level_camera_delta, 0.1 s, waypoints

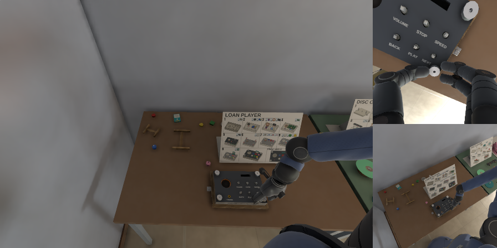R 360 863 314, 0 100 0, 92 0 39, 22, tips 0 -23 158, 15 21 160, -15 22 160. Base. Camera 923, 0 74 68, 100 1 0

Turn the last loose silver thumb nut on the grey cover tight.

R502501500500462500501t500499500i500501500m500501501 B500500500
